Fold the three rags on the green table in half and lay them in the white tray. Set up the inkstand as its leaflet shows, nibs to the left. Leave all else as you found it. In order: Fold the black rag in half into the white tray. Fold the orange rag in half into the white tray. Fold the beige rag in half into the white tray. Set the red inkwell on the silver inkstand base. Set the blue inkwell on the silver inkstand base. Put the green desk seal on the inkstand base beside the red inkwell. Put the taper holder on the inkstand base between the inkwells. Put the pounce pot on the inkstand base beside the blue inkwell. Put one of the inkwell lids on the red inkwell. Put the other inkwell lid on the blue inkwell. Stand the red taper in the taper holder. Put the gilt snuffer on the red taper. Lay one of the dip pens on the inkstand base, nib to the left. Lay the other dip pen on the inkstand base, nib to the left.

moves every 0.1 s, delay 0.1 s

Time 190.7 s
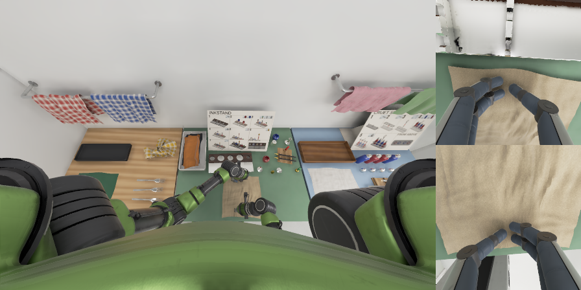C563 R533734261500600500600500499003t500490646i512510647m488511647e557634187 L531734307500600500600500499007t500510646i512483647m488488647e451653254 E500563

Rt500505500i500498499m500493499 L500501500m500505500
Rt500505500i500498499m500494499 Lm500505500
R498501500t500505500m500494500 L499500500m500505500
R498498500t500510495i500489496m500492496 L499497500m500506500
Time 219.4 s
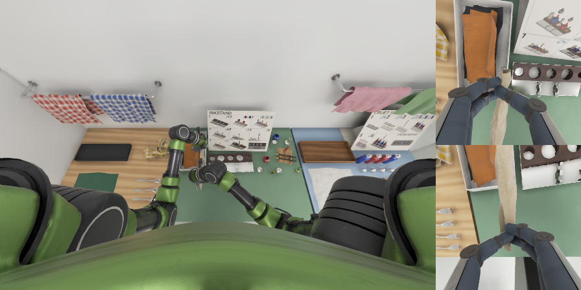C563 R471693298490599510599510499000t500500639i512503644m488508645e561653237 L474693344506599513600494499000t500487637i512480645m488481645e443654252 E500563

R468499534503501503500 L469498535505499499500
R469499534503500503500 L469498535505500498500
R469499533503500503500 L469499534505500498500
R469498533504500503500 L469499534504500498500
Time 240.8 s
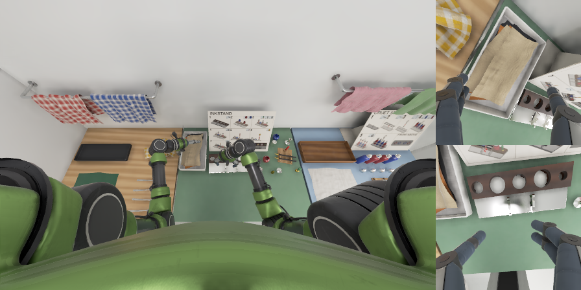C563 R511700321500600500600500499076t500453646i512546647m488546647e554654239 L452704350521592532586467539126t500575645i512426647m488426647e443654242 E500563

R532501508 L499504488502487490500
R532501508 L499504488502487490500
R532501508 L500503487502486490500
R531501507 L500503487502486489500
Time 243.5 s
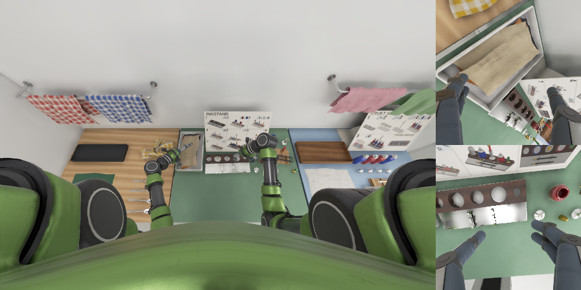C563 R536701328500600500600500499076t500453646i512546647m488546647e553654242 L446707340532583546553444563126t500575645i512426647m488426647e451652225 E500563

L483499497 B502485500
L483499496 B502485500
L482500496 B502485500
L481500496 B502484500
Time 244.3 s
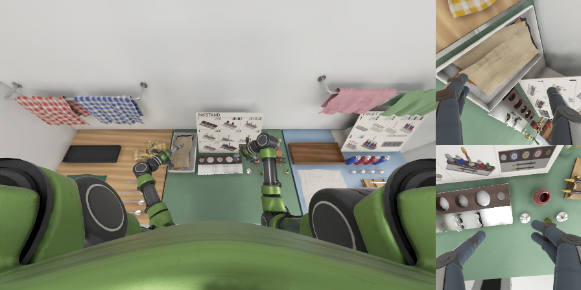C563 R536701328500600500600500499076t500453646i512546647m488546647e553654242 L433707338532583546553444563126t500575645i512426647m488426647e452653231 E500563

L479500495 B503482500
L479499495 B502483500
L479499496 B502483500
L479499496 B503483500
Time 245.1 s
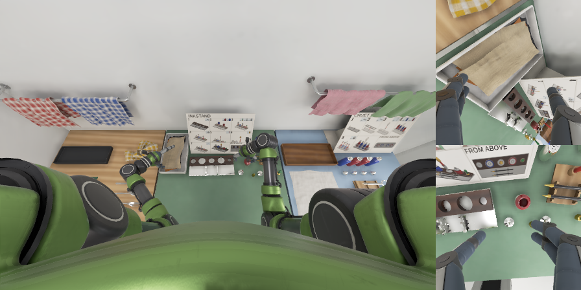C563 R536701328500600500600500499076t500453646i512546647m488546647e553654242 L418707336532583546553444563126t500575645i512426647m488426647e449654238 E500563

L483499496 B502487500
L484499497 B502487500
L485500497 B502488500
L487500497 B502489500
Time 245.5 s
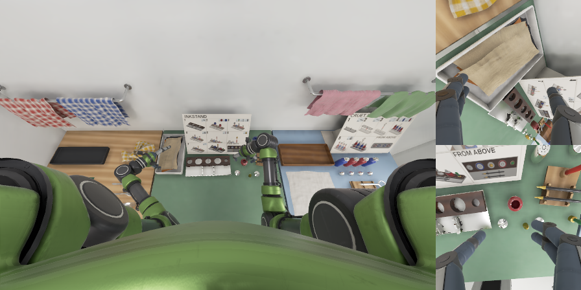C563 R536701328500600500600500499076t500453646i512546647m488546647e553654242 L413707335532583546553444563126t500575645i512426647m488426647e447654241 E500563

L488499497 B502491500
L490499497 B502492500
L491499498 B501493500
L492500498 B500494500
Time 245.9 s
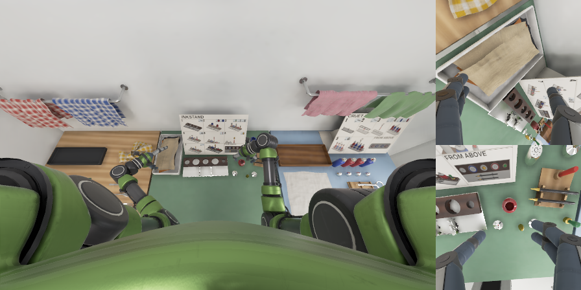C563 R536701328500600500600500499076t500453646i512546647m488546647e552654242 L408707335532583546553444563126t500575645i512426647m488426647e445654242 E500563

L494499498 B500496500
L496499498 B501497500
hold
hold
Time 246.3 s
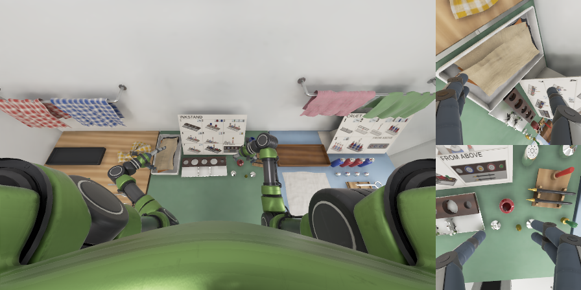C563 R536701328500600500600500499076t500453646i512546647m488546647e552654242 L406707334532583546553444563126t500575645i512426647m488426647e444654244 E500563

hold
hold
hold
hold
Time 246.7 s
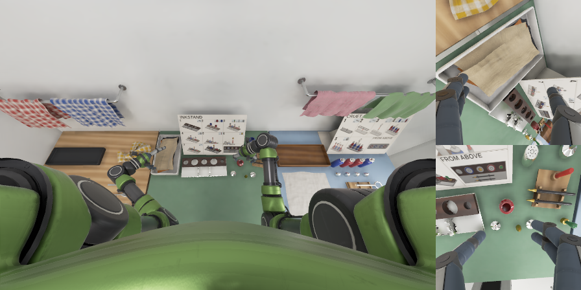C563 R536701328500600500600500499076t500453646i512546647m488546647e553654242 L406707334532583546553444563126t500575645i512426647m488426647e444654243 E500563

hold
Ri500499500
R500504501t500505500i500495500m500496500
R500509503
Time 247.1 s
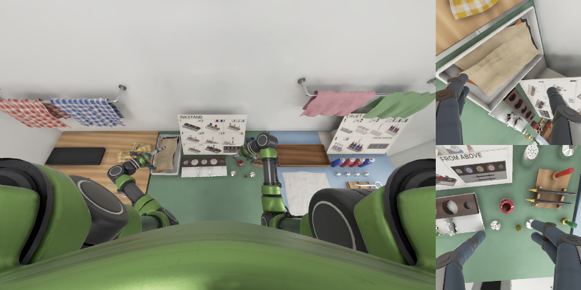C563 R536701328500600500600500499076t500453646i512546647m488546647e553654242 L406707334532583546553444563126t500575645i512426647m488426647e444654244 E500563

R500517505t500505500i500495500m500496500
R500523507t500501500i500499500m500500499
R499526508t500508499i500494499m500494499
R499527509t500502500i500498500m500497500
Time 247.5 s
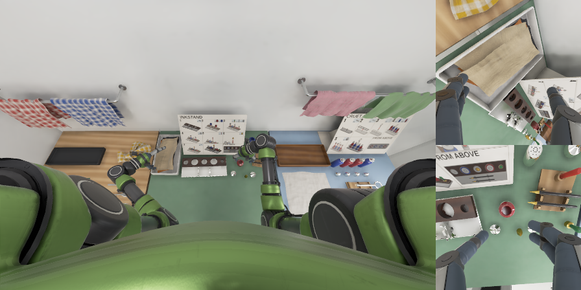C563 R536707330500600500600500499067t500458646i512541647m488542646e553654243 L406707334532583546553444563126t500575645i512426647m488426647e444654244 E500563

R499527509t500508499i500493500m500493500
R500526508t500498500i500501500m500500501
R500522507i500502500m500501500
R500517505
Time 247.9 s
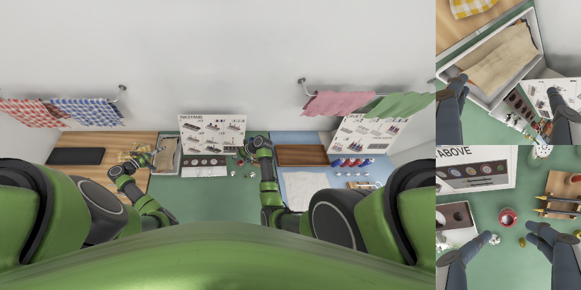C563 R536716333500600500600500499058t500462645i512537646m488538647e553654247 L406707334532583546553444563126t500575645i512426647m488426647e444654243 E500563

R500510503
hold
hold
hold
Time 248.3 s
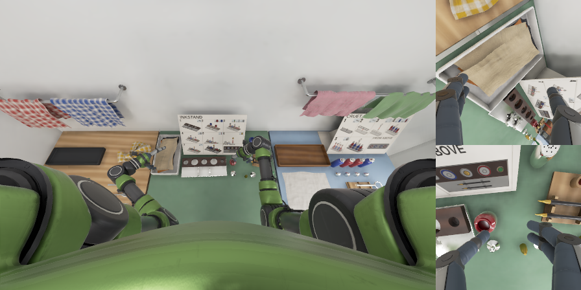C563 R536720335500600500600500499062t500460645i512539646m488539646e553654249 L406707334532583546553444563126t500575645i512426647m488426647e444654243 E500563

R496500499t500504500i500496500m500496500
R491501500t500507500i500495500m500494500
R485502501500499500500t500503500i500497500m500497500
R481503502t500509498i500493499m500493499
R478503502t500499500i500500501m500501500
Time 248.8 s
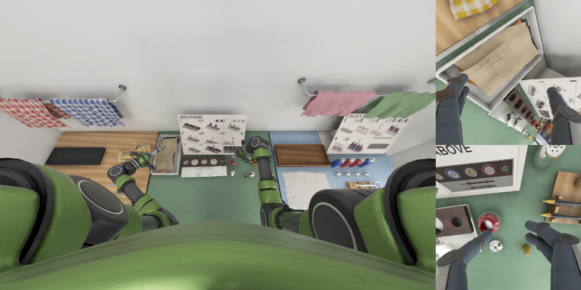C563 R533720335500600500600500499054t500465645i512536646m488535647e553654249 L406707334532583546553444563126t500575645i512426647m488426647e444654244 E500563

R477503502i500501500m500501500
R480503501500500501500
R485502500
R492501500
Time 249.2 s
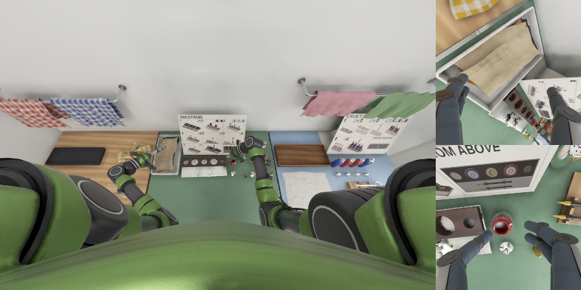C563 R526721336500600500600500500053t500464645i512535646m488535646e552654251 L406707334532583546553444563126t500575645i512426647m488426647e444654243 E500563

hold
hold
R500500499
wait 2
R501502499
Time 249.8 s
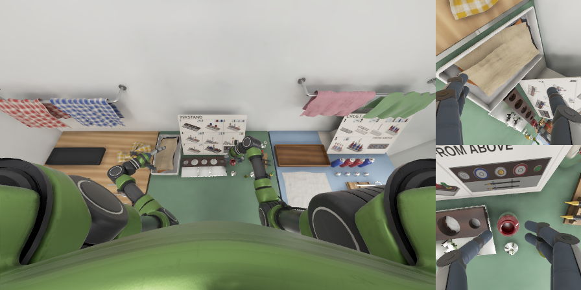C563 R524722336500600500600500500054t500464645i512535646m488535646e552654251 L406707334532583546553444563126t500575645i512426647m488426647e444654243 E500563

R501506499
R501510499
R500514499
R500515499
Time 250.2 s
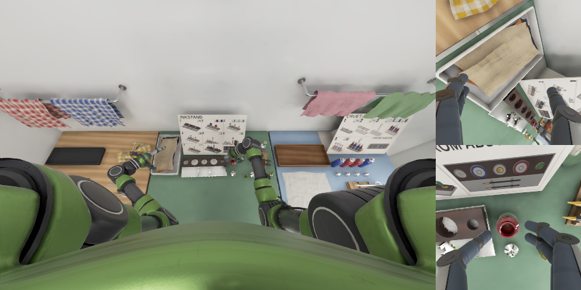C563 R524724336500600500600500500054t500464645i512535646m488535646e552654252 L406707334532583546553444563126t500575645i512426647m488426647e444654243 E500563

R500516499
R500513499
R500511499
R500506499
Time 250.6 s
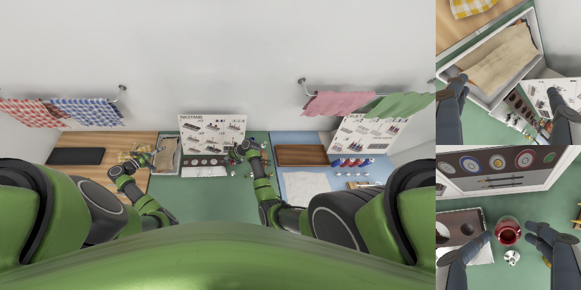C563 R523729336500600500600500500054t500464645i512535646m488535646e552654252 L406707334532583546553444563126t500575645i512426647m488426647e444654243 E500563

hold
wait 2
Rt500505500i500495500m500495500
hold
Rt500505500i500495500
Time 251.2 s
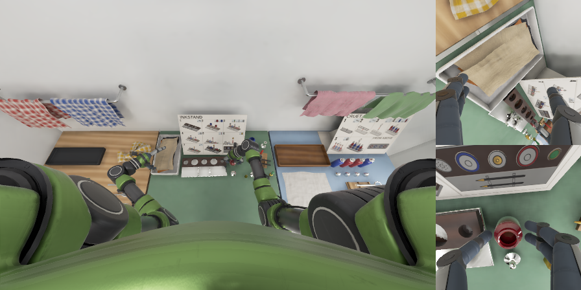C563 R523731336500600500600500500052t500465645i512534646m488534646e552654253 L406707334532583546553444563126t500575645i512426647m488426647e444654243 E500563

Rt500505500i500495500m500495500
Rt500505500i500495500
Rt500499500i500495500m500495500
Rt500501500i500499500m500500501
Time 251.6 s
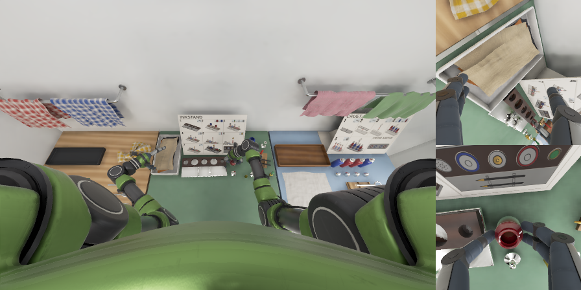C563 R523731336500600500600500500041t500470645i512529646m488529646e552654253 L406707334532583546553444563126t500575645i512426647m488426647e444654243 E500563

Rt500505499i500498500m500498500
Rt500509498i500497499m500497499
Ri500496499m500496499
Ri500495499m500495499
Ri500494499m500494499
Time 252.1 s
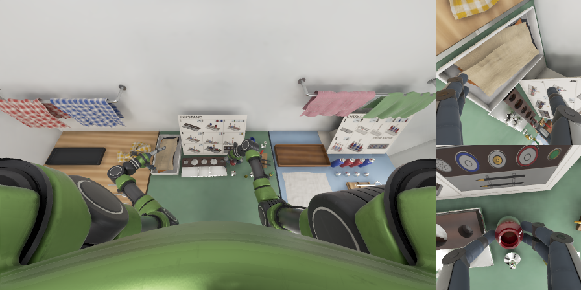C563 R523731336500600500600500500039t500472645i512528647m488528647e552654253 L406707334532583546553444563126t500575645i512426647m488426647e444654243 E500563

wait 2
R500496499
R500491499
R500485500
R499481500
R497479500500501499500
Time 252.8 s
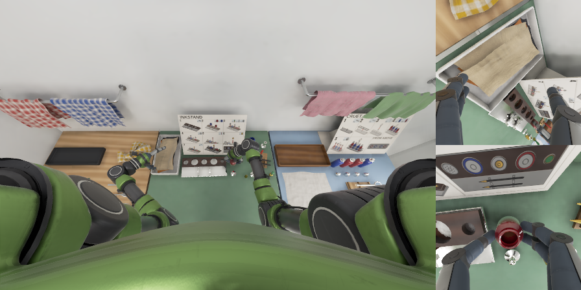C563 R523728336500600500600500500039t500472645i512528647m488528647e552654252 L406707334532583546553444563126t500575645i512426647m488426647e444654243 E500563

R494480500
R483485500
R471492501
R461496501
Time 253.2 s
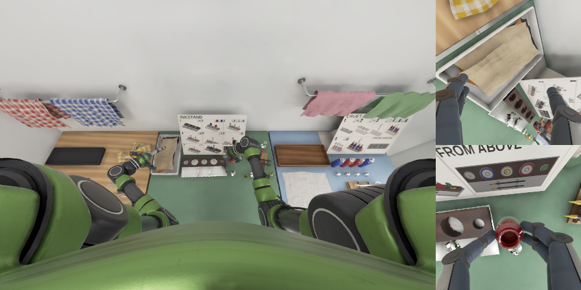C563 R520722336501600500600499499039t500472645i512528647m488528647e552654252 L406707334532583546553444563126t500575645i512426647m488426647e444654244 E500563

R458498502
R458498501
R459499502
R461499501
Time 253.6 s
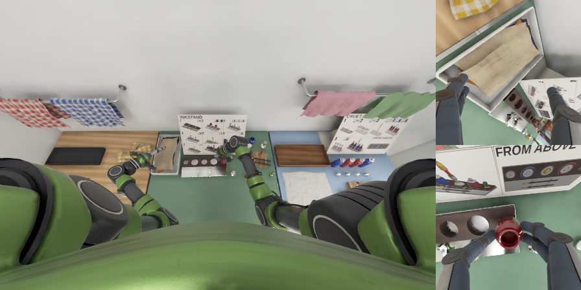C563 R506721337501600500600499499039t500472645i512528647m488528647e550653255 L406707334532583546553444563126t500575645i512426647m488426647e444654243 E500563

R464500501
R471503501
R479505500
R487506499
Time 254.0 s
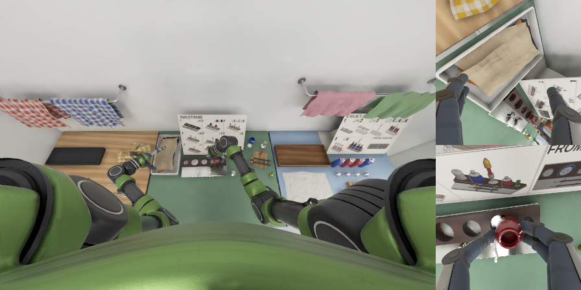C563 R494722338501600500600499499039t500472645i512528647m488528647e546653260 L406707334532583546553444563126t500575645i512426647m488426647e445654243 E500563

R492505499
R496503499
hold
hold
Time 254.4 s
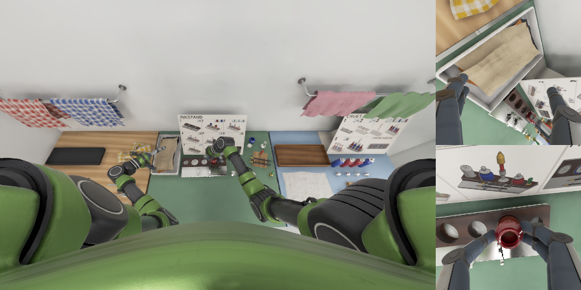C563 R491724338501600500600499499039t500472645i512528647m488528647e545652261 L406707334532583546553444563126t500575645i512426647m488426647e445654243 E500563

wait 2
R501500499500499501500
R501502499
R501503498
R500504499
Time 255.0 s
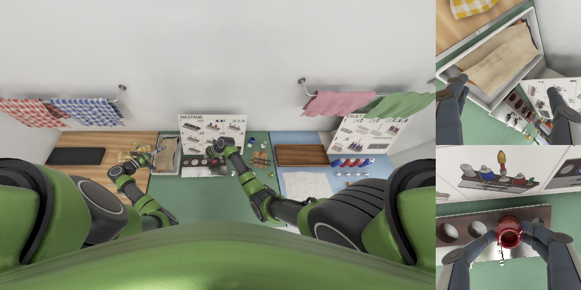C563 R491724338500600500600500500039t500472645i512528647m488528647e545652261 L406707334532583546553444563126t500575645i512426647m488426647e445654243 E500563

R500504499
R500505499
R501505499
R501505499
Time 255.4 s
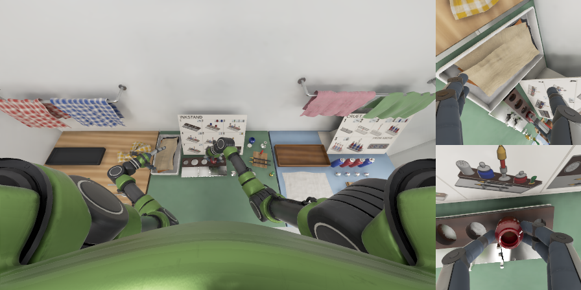C563 R491726338500600500600500500039t500472645i512528647m488528647e545652262 L406707334532583546553444563126t500575645i512426647m488426647e445654243 E500563

R501505499
R501504499
R501503499
hold
